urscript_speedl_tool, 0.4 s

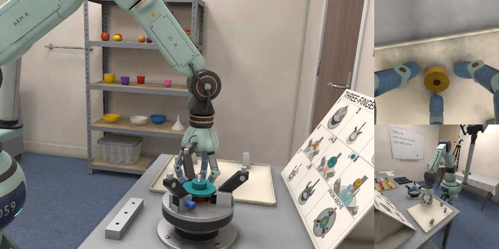R 44 349 814, 0 100 0, -65 0 76, 46, tips 0 -31 147, 27 16 147, -27 15 147. Base. Camera 372, 1 24 97, 100 -4 0

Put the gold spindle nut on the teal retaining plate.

speedl(in_tool([0.000, 0.000, 0.006, 0.00, 0.00, 0.00]), a=5)
rq_move(184)
set_thumb([0.000, 0.013, 0.000])
set_index([-0.013, -0.008, 0.000])
set_middle([0.012, -0.006, -0.001])
set_base([0.000, 0.000, 0.000])
